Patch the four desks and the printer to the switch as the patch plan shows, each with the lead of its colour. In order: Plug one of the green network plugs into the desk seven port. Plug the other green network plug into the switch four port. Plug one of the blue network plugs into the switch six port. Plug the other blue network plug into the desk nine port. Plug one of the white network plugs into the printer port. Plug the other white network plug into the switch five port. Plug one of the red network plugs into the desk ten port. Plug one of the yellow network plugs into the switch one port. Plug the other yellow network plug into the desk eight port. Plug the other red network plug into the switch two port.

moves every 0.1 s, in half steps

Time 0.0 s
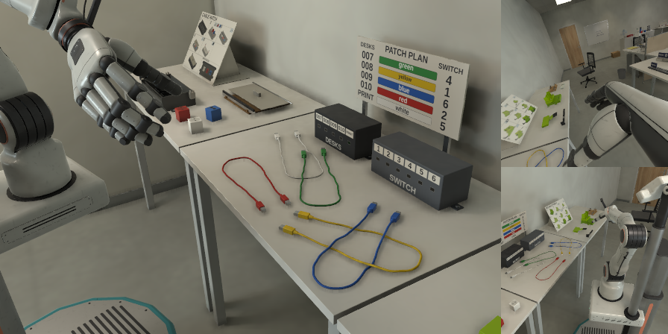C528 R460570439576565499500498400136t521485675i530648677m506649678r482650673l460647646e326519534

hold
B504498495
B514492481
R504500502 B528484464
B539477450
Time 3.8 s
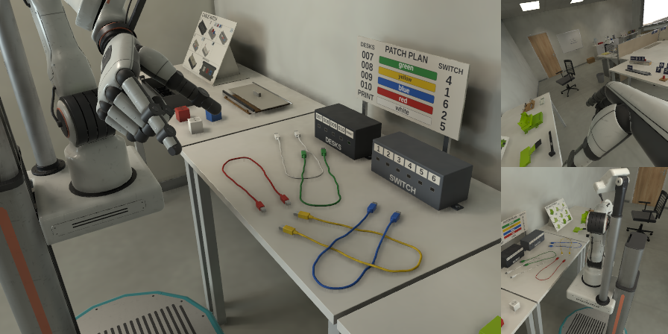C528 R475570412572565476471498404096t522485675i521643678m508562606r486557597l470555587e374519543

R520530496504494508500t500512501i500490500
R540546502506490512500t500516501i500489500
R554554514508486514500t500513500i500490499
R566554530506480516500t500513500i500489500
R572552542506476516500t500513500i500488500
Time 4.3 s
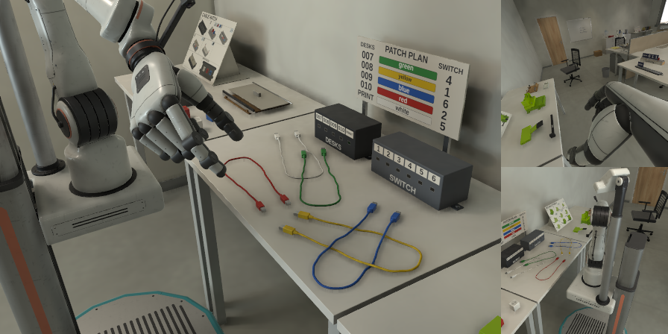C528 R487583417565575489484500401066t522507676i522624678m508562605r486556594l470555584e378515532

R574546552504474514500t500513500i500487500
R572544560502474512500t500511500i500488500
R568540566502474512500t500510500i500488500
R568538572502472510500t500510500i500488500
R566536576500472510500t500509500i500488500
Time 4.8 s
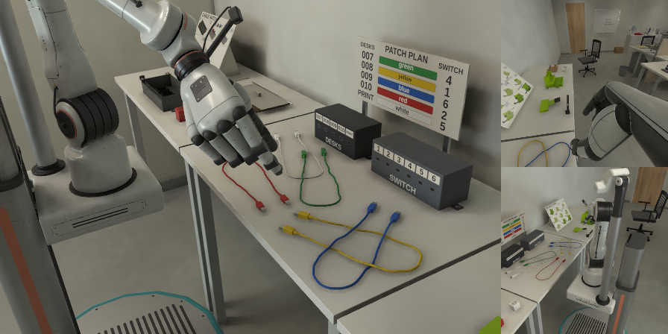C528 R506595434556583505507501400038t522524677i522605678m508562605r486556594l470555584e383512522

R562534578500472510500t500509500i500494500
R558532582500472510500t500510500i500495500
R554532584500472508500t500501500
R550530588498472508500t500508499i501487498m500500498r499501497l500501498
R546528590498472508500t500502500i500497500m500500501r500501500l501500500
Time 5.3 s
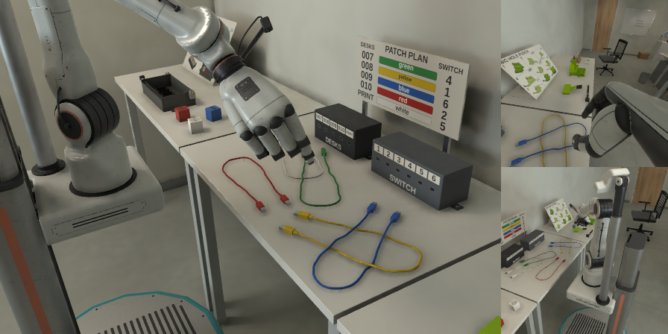C528 R520604457544588516532501405023t522534676i522594677m509562604r486557593l470556583e388511516

R544528590498472508500t500506499i500495499m501500500r500500499
R542530592498470506500t500498501i499504501m500500502r500500501l500500501
R538528594498470506500t499500500
R532528596496470506500
R530528598496470506500t500501500
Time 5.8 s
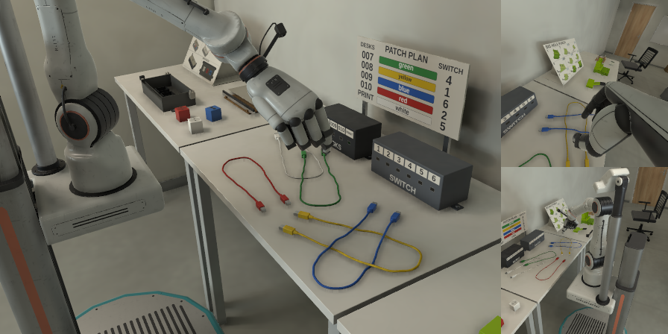C528 R530613482532592522555500417022t521536676i522597678m509561606r486557593l469556584e395511512

R526530600496470506500
R522528600496470506500
R518528598496470506500
R516528600496470504500
R514530600494470504500
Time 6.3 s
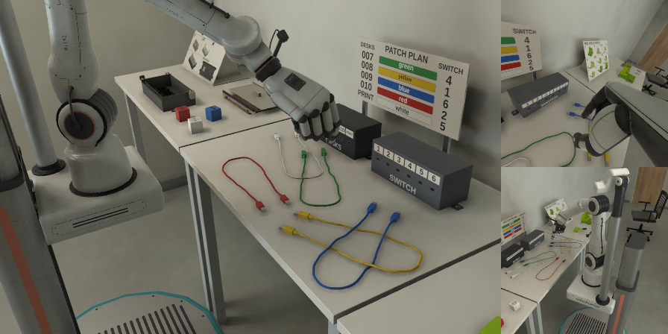C528 R535621509520595523576500435022t521536677i522597678m509561606r486557593l469556584e402511512

R510532600494470504500
R506532602494470504500
R502532600494470504500
R500532598494468504500
R498534592496470502500
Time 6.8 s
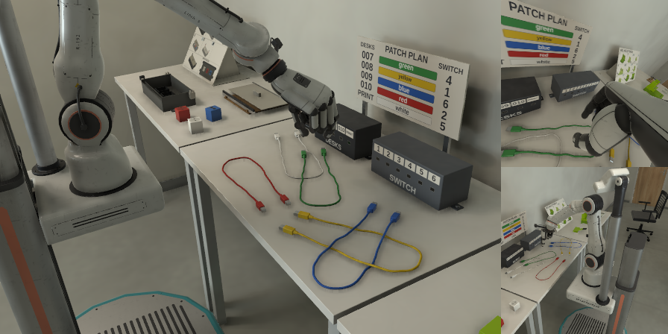C528 R536630535509598519591499458022t521536677i522597678m509561606r486557593l469556584e412512515

R496532584496472502500
R494526568496478502500
R496518552498484500500
R496510528500490500500
R498504510
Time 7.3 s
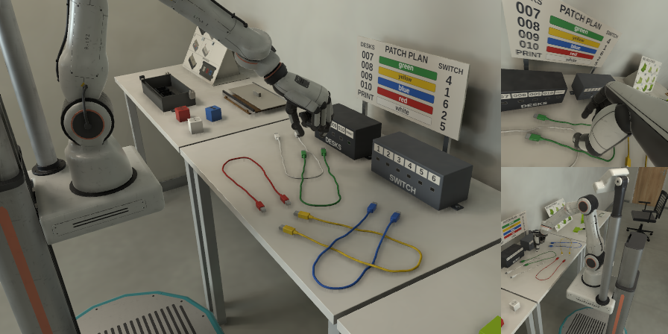C528 R535636549505598517596499473022t521536677i522597678m509561606r486557593l469556584e418513518

hold
R498498498
R498498498
R496502506500496500500
R492510516500492500500
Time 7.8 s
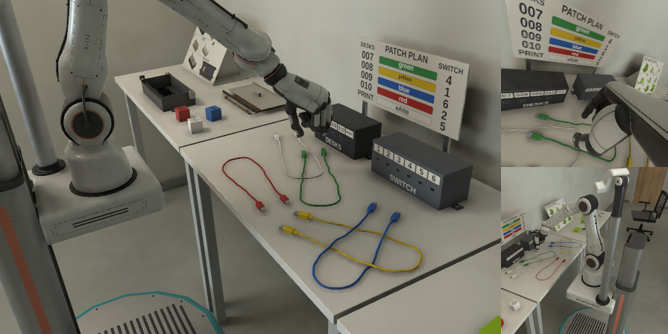C528 R535637550505598517597500475022t521536677i522597678m509561606r486557593l469556584e418513518

R488520530498488500500
R486530542496486500500
R486536548496486500500
R488538544496486502500
R492532532498490502500
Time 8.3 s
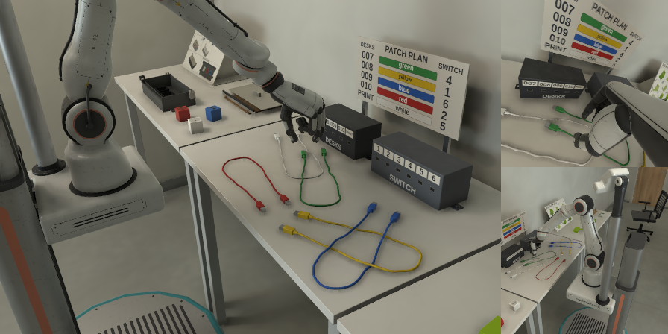C528 R532646561502599514599500487022t521536677i522597678m509561606r486557593l469556584e423515522

R496524520500494500500
R498514508500496500500
hold
hold
R498496498
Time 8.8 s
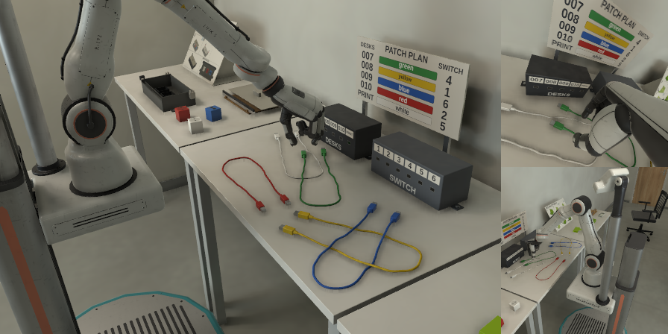C528 R531649563501599513599500489022t521536677i522597678m509561606r486557593l469556584e426516524

hold
R498496508
R498494518502502498500
R496502532
R492516542
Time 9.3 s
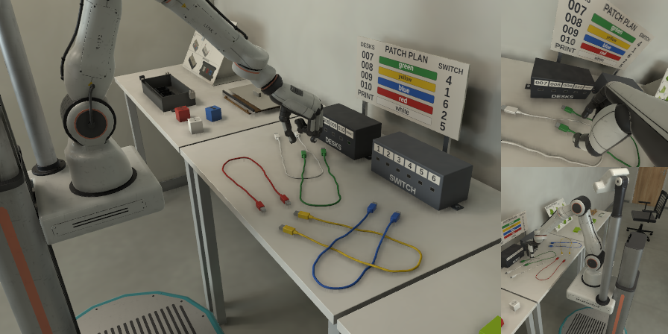C528 R531649568502599514599500488022t521536677i522597678m509561606r486557593l469556584e426517525

R492528538
R494534528
R496532516500500500500
R498530508
R500526502
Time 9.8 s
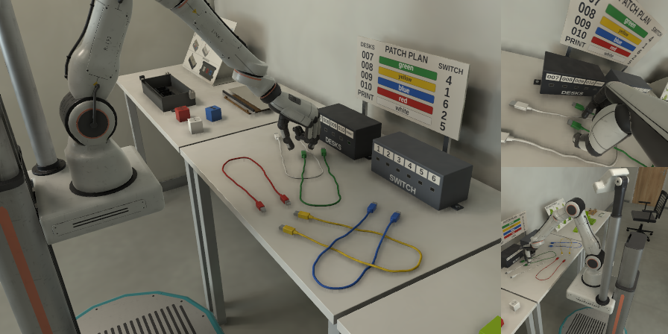C528 R530658574502599514599500488022t521536677i522597678m509561606r486557593l469556584e431520530

R500520500
R500510500
R500502500
hold
R498498498
hold
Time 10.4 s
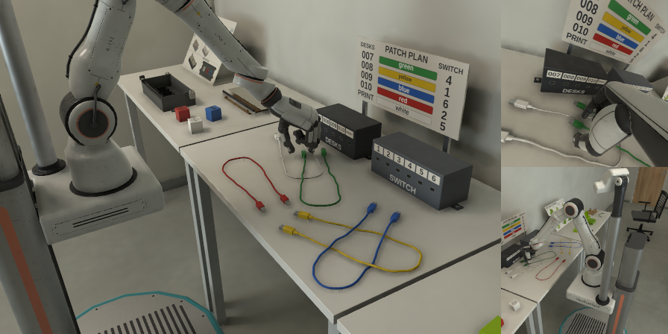C528 R530661574502599514599500488022t521536677i522597678m509561606r486557593l469556584e434521532

R498500498
R500502496
hold
R500502498
R498502498
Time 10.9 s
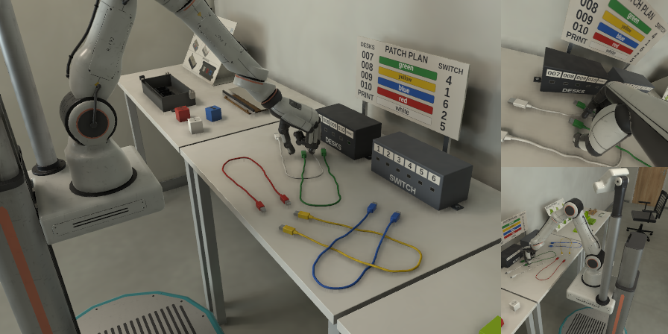C528 R530661574502599514599500488022t521536677i522597678m509561606r486557593l469556584e434521532

R498504498
R498504498
hold
R498502500
R498504500
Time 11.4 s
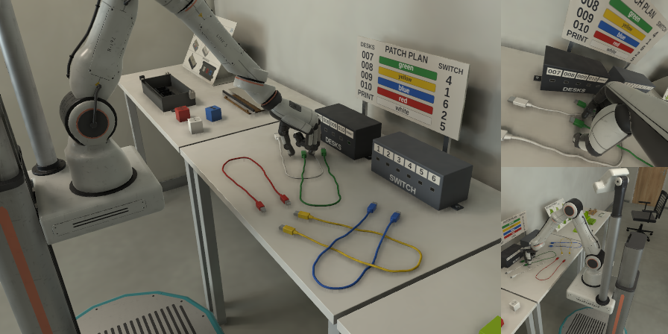C528 R530663574502599514599500488022t521536677i522597678m509561606r486557593l469556584e435522532

R500504498
R500502498
R500502498
R498502498
R498498498
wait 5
R502498498t499500500i499498500
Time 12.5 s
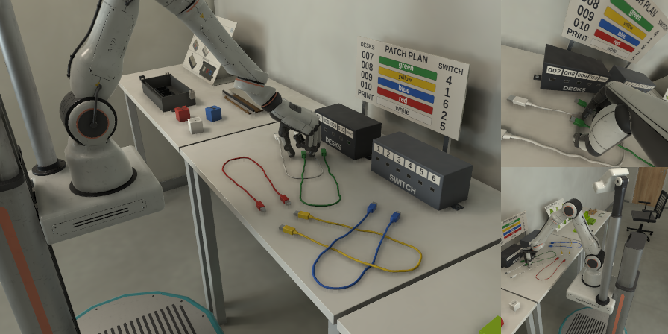C528 R530664574502599514599500488022t522536677i522597678m509561606r486557593l469556584e435522532

R504498500t500505500i500495500
R506498500i500494500
R504498500i500494500
R502500498t500504500i500494500
Rt500504500i500494500
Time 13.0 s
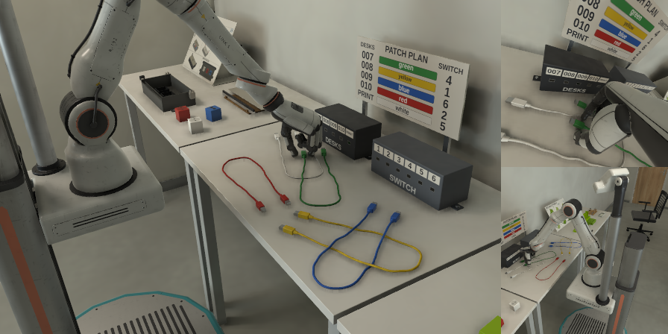C528 R532664574502599514599500488014t522541677i522590679m509561606r486557593l469556584e436523533

Ri500493500
Rt499505500i500494500
Rt500505500i501493500
Rt500505500i501493500
Rt500506500i501493500
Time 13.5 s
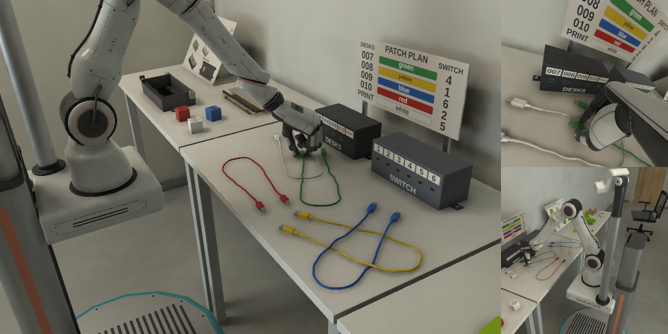C528 R531664574502599514599500488004t522546677i523580679m509562606r486557593l469556584e436523533

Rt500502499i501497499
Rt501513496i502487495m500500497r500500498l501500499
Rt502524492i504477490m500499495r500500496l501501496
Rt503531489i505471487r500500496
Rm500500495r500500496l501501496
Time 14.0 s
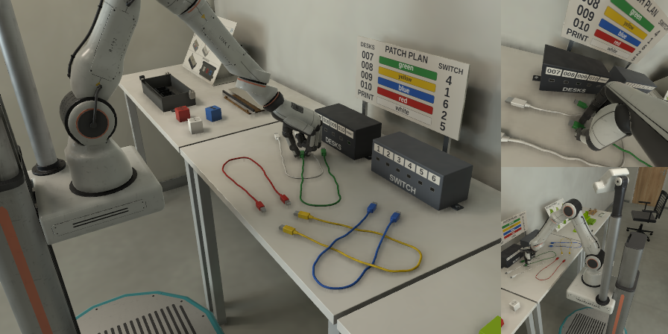C528 R532664574502599514599500488000t522548677i523577678m509561601r486557590l470557581e436523533

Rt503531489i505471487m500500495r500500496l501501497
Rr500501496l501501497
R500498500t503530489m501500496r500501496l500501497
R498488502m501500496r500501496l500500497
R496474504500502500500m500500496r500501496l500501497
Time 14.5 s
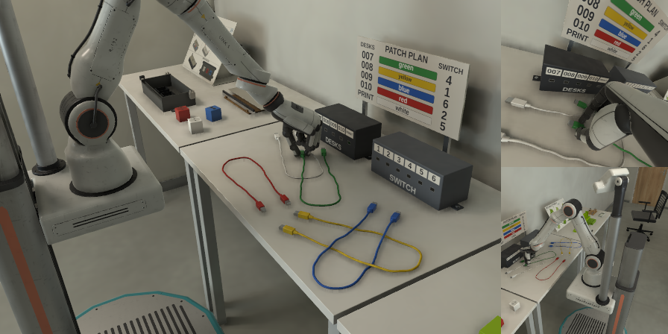C528 R532663574502599514599500488000t522548676i525578679m509561595r486558584l470558576e436522532

R494460506500510498500m500500496r499501496l500501497
R494454510500518498500
R494458516500526498500t503523491i503478489m500502498r499502498l500501498
R494466518500532500500t500496502i498506502m499501514r500499513l501496511
R496480512500522500500t500500502i498503502
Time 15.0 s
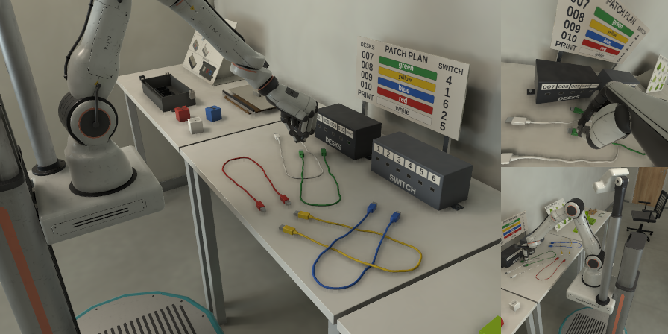C528 R531653577506599514595498469000t521555675i525571676m509562593r486559583l469558575e430520533

R498494504t500501502i499503502
Rt501504501r500500503l500500503
Rt500505500
Rt501507498i501493498l500501500
R498498496t501502498i501497499
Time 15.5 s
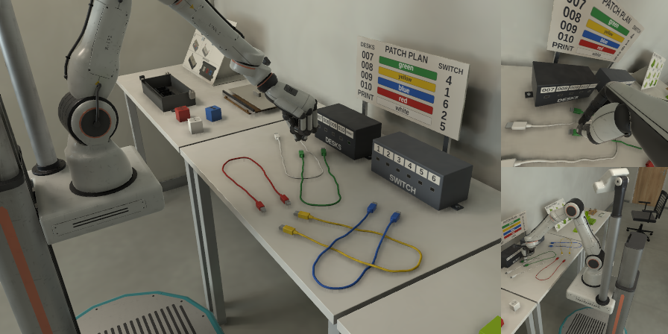C528 R531652578506599513594498466000t521557677i524574678m508562605r486557594l470556585e429520534

R498498492500498500500t501491500i499511501
R498498490500496500500t501484500i498521500l501500500
R500498490500496500500t500481501i498520501
R500498490500496500500i498514499
R498498490
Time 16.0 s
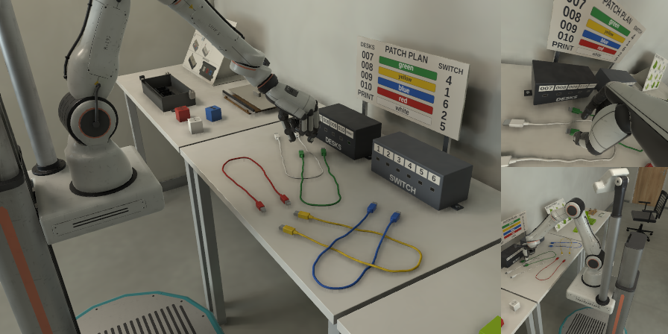C528 R531652576506599513595498470021t521537677i522595678m508562605r486557594l470556585e429519533

R498498490500496500500
R498498490
R498500490500496500500
R498498492
R500498494500498498500
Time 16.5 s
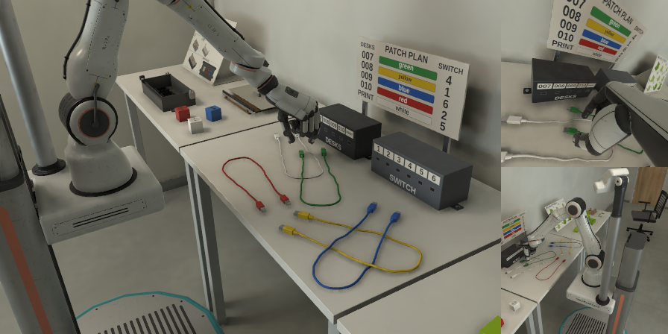C528 R530652574505599513596498472022t521536677i522597678m508562605r486557594l470556585e429519531

Rt500500499i500501500
hold
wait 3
R498498498
R498496496
hold
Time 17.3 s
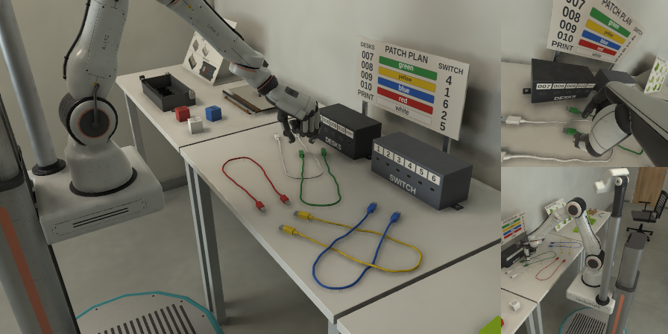C528 R530652574506599513596498473023t521536676i522597678m508562605r486557594l470556585e428519531

hold
hold
R498500500502492502500
R498504502502484502500
R500514502500476500500
R498524504500472500500
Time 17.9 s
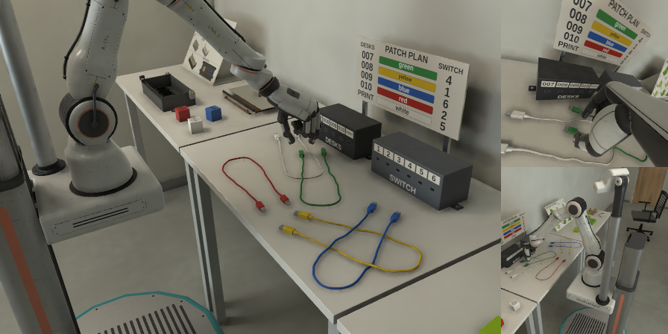C528 R530653574504599514599499483023t521536676i522597678m508562605r486557594l470556585e429519530

R496534500500478502500
R496536498500488502500
R500530500
R502518500
R500506500
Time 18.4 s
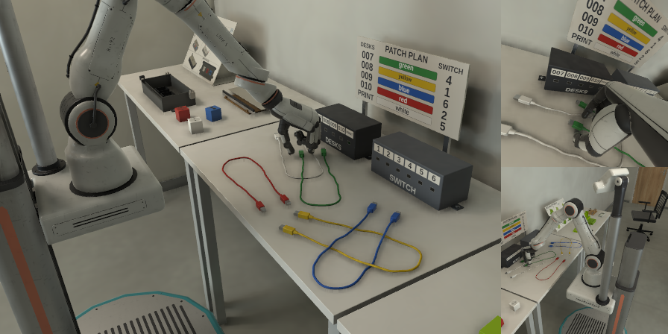C528 R530662575501599514600500494023t521536676i522597678m508562605r486557594l470556585e435522531

R498500498500500500500
hold
hold
hold
R500500500
R500502498m499499500
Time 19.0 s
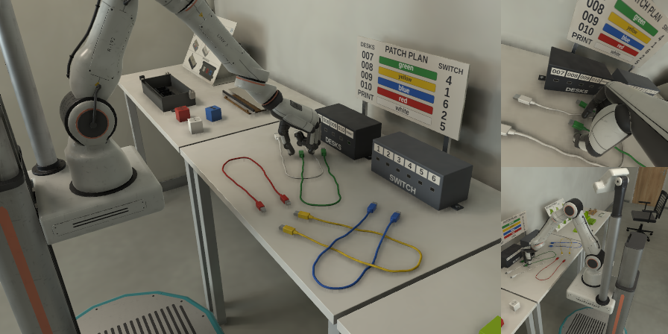C528 R530662575501599514600500494023t521536676i522597678m508562605r486557594l470556585e435522532

R500504498
R498504498
Ri501500500
R498502498
R500502498
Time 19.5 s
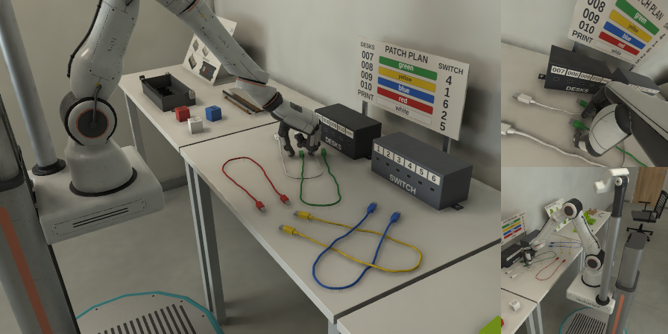C528 R530664574501599514600500494022t521536676i523597678m508562605r486557594l470556585e436522532

R500504500
R498498498
R498498498i499500500
Rt500499501
hold
hold
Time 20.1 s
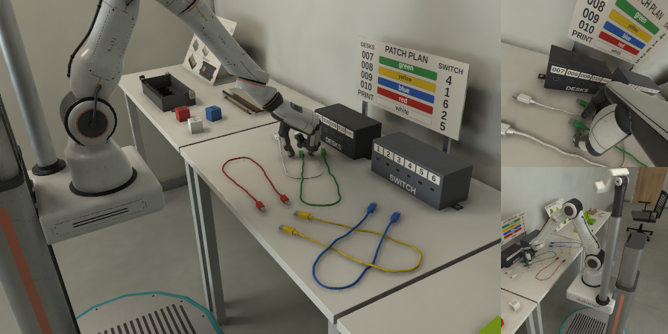C528 R530664574500599514600500494022t521536677i523597678m508561605r486557594l470556585e436522532

hold
R498500500t500504500i499498500
R498502500t500506500i499497500
Ri500496500
R500502500t500507500i500496500
R502502500500498498500t500507499i500496500m500501501
Rt500507499i500496500
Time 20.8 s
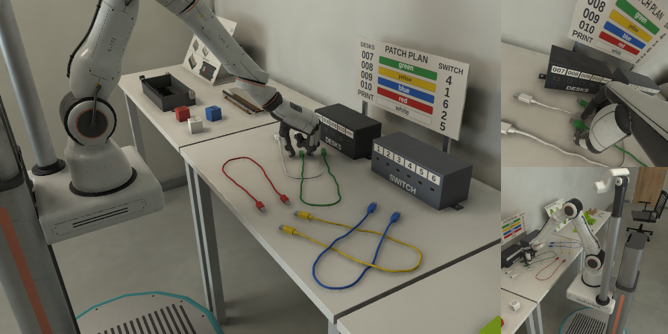C528 R530664575500599514600500495016t521540677i523593678m508561605r486557594l470556585e436522532

Rt500507499i500495500m499501501
Ri501495500
Ri501495500m499500500
Rt500505500i501495500
Rt500506500i501495500
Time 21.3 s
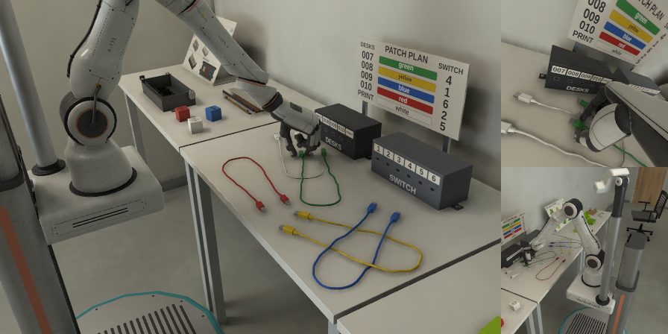C528 R530664574500599514600500495009t521544677i524586678m507562606r486557594l470556585e436522532

Ri501495500
Rt500507499i501495500
Rt500508499i500495500
Ri500495500
Rt500509497i500493497m500500499r500500499l500500499
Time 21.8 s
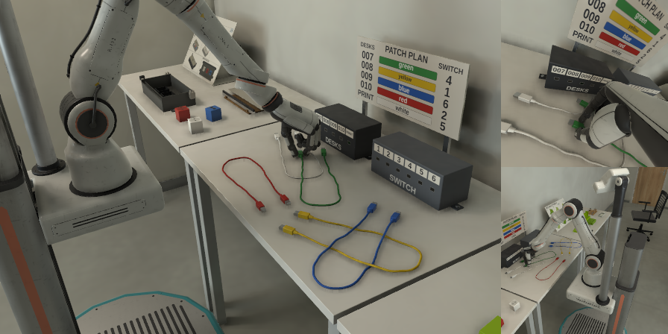C528 R530664574501599514600500495002t521548678i525581679m507562606r486557594l470556585e436522532

Rt502520493i502482492m501500496r500500496l500500497
Rt503530488i504473487m501500495l501500496
Rt503531488i503472487m501500495r500500496
Rm501500496r500500496l501501496
Rt511519493i489480490m501500496r500500496
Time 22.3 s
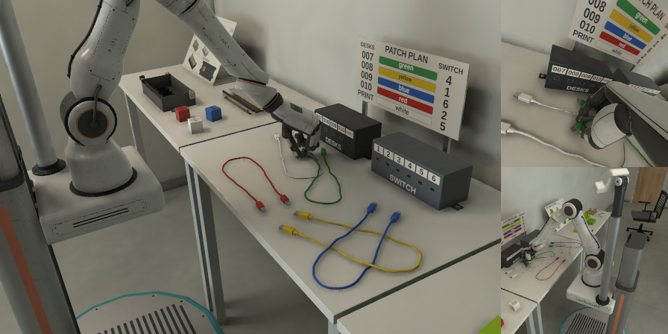C528 R530664575501599514600500495000t510556673i529578678m508562599r486557589l470556580e436522532

Rt519516496i498479492m501500496r500501496l500501497
Rt521521493i501477490m501500496r500501496l500501497
Rt519525491i500472487m501500496r500501496l500501497
Rm500500496r500501496l500501497
Ri503472488m500500496l500501497
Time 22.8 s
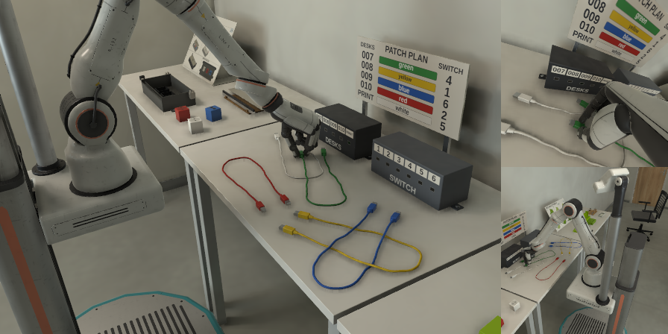C528 R530664574501599514600500495000t517551676i524580678m509562593r486558582l470558575e436522532

Rm500501497r499502498
Rm500501497r499502498l500501498
hold
hold
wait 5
R494494500
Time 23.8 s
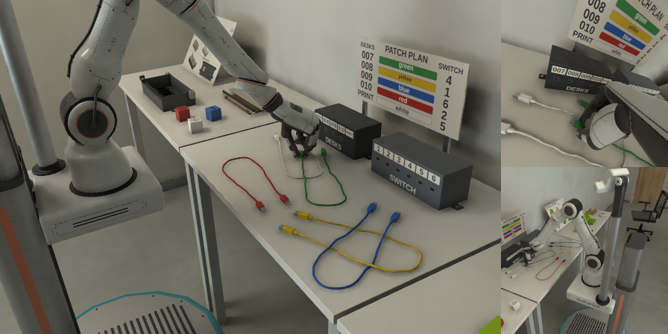C528 R530664574501599514600500495000t519550676i523580678m509563589r486560580l469559572e436522532

R492484500500504502500
R494466506502510500500t511526491i504474489m500501500r500501499
R496452510502516498500t510522493i503478491
R494452516500526498500t509525491i504476490
R494458522500534498500t505528490i505474489
